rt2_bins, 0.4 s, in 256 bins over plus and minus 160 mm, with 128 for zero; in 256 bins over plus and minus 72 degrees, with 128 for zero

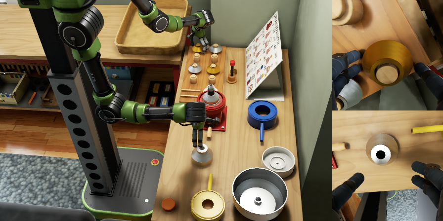R 473 -186 913, 0 0 -100, 0 -100 0, 71, tips 0 -45 145, 12 44 146, -12 44 146. L 385 609 779, 1 -1 -100, -77 64 -1, 81, tips 0 50 146, 12 -49 147, -12 -49 146. Base. Camera 614 -1252 2190, -17 68 -72, 98 16 -9

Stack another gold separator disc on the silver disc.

0 128 128 128 128 128 128 110 128 128 128 128 128 128 128 128 128 128 128 127 128 128 128 142 128 123 128 128 132 128 128 132 128 128 128 128
